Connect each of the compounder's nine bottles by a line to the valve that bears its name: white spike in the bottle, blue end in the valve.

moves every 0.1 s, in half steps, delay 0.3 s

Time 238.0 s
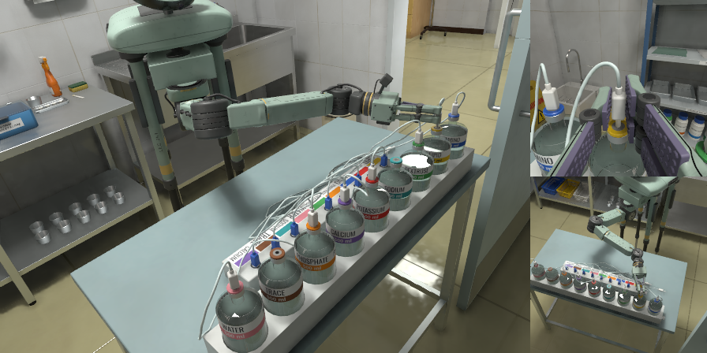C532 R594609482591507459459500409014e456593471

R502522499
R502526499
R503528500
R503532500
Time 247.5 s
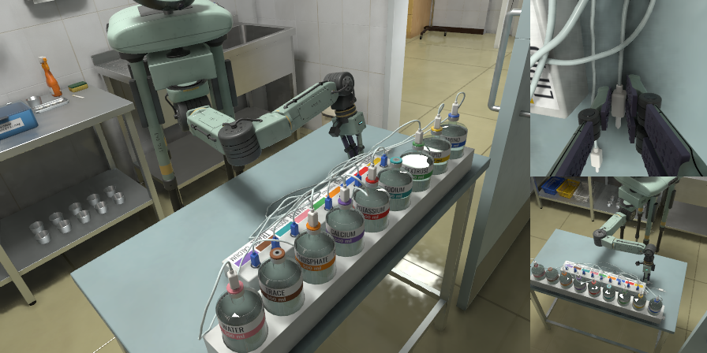C532 R555660521522597488432524569021e470613474

R500502500512502509500
R502504499519502518500
R503506498521502521500
R503506498520502520500
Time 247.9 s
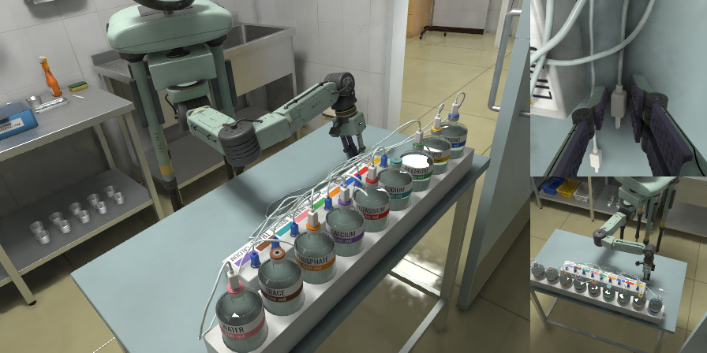C532 R555660521519598492432519571025e470614474

R502504499513502510500
R502502499505500504500
hold
R500500500500500500475
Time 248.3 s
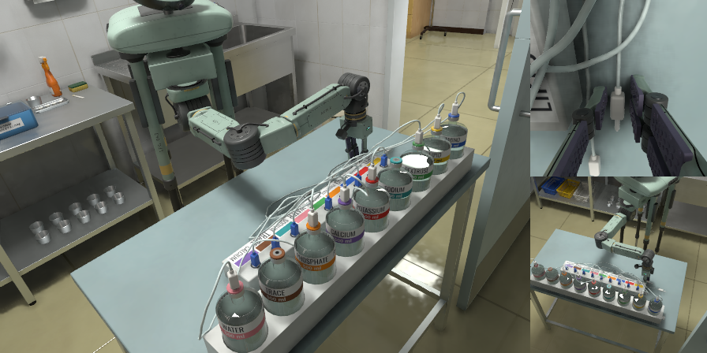C532 R555661521507600505432501573025e473616475

hold
hold
hold
hold
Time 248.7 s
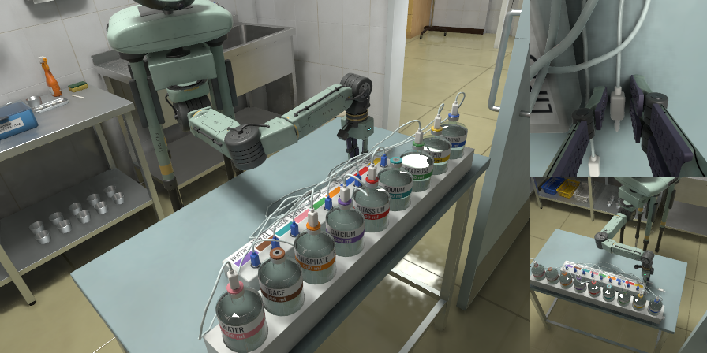C532 R555661521506600506431500573023e473617476

hold
hold
hold
hold
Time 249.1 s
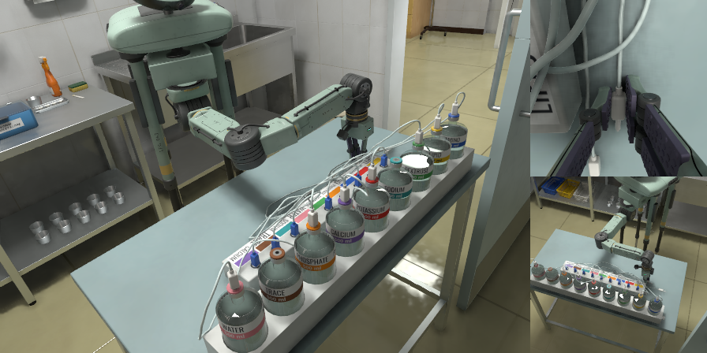C532 R555661521506600506431500573014e473617476

hold
R492488509492494499500
R479474519486488498500e502468503
R461460535479482496500e496452501
R449454542475476494500
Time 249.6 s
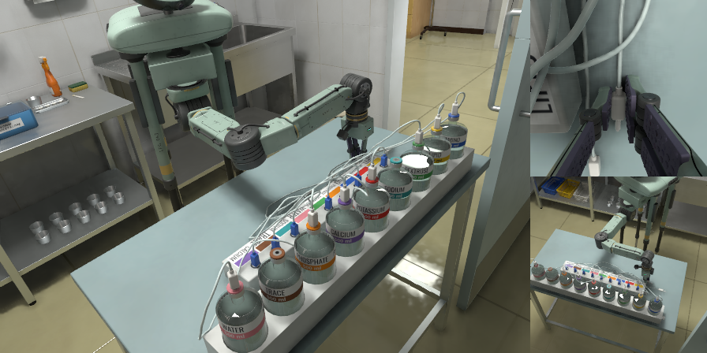C532 R555661521506600506431500573014e473617476

R443450541472474494500e495440506
R446446534474474495500e489416511
R453444518474474495500e481414512
R463444501474474495500e479432509
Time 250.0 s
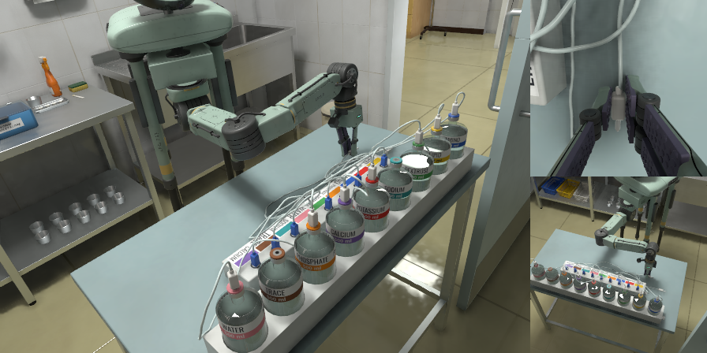C532 R548654527510599492423513563014e473609476

R472442484471474495500
R481442469471476495500
R489440453471476495500
R496440442470476498500
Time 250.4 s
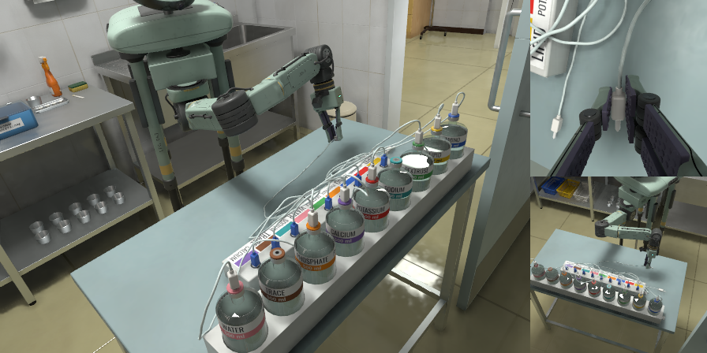C532 R537640531519594473413529540014e468590478

R503440432468478497500
R511442426468480497500e461480492
R515444418468480497500
R518446413466480498500
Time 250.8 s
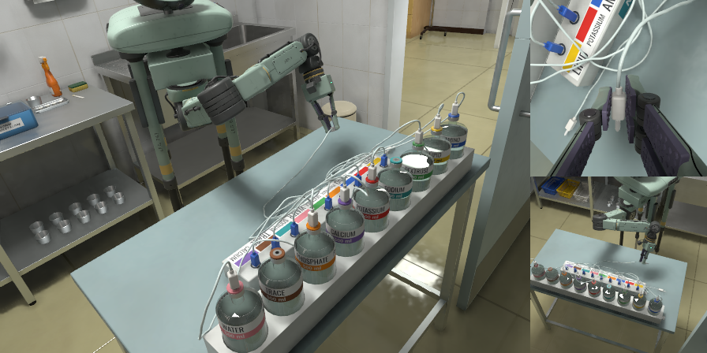C532 R535629522527587459409537519014e462584477

R523450409466480498500
R528452405464480500500
R529458407464482500500
R530462408463484498500e474520482
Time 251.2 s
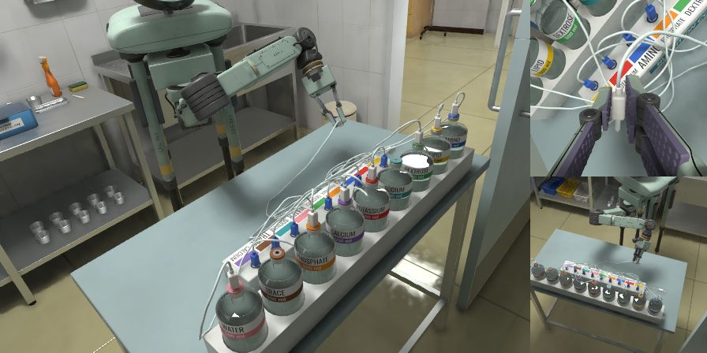C532 R538617505536575445409541496014e453580475

R533466409463484498500e480534477
R534472410464484500500e483540478
R532476417463484501500e483536481
R531480426463484501500e481528485
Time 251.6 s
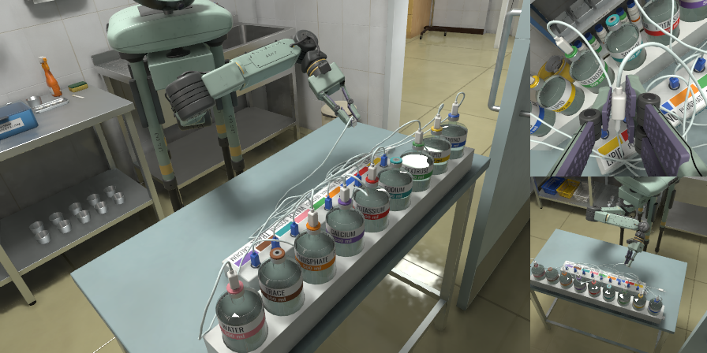C532 R545607483545557431411536471014e444582472

R532486427464484500500e482536483
R530492431464486500500e482538483
R530500437463486501500
R527504444463486501500
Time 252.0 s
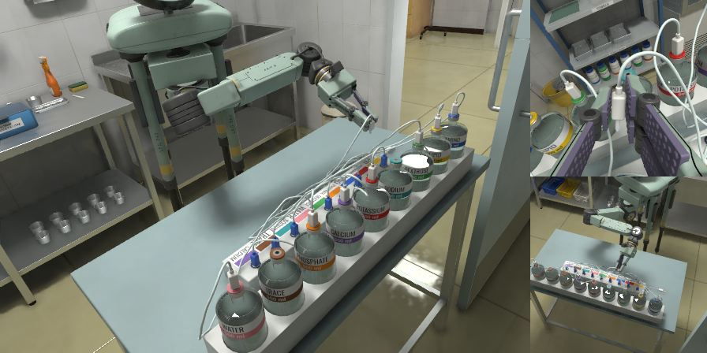C532 R551602467552540425414526455014e441587469

R523510454468486502500
R518516468476488501500
R513516480480490500500
R506514488486494501500
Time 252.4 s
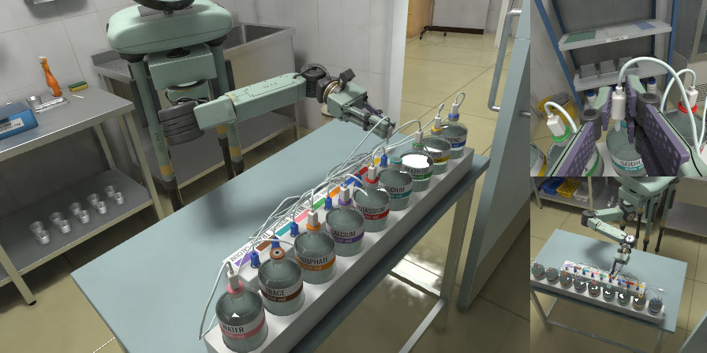C532 R557601454559520422419511442014e438592467

R502510496493496500500
hold
hold
hold
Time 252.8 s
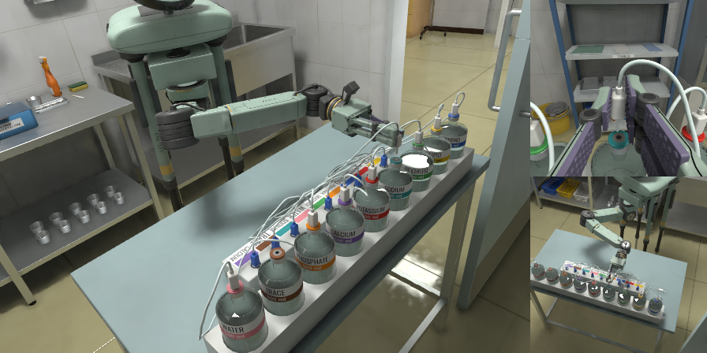C532 R560604448564509424423501436014e435595466

R500502500
R500506500500500503500
R500510500
R501510502
R501512502
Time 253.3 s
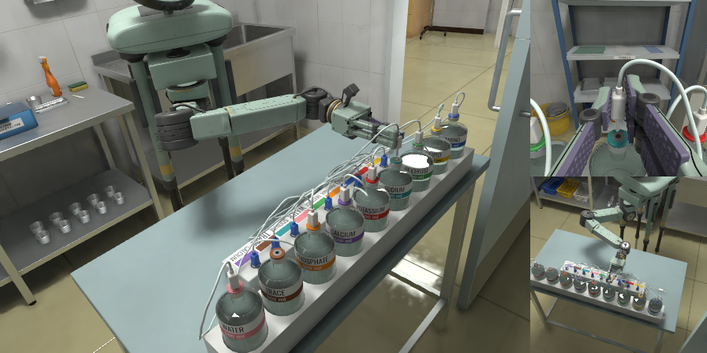C532 R560604448565508424424500435014e435595465

R500512500
R500512500
R500514500501500502500
R500512500
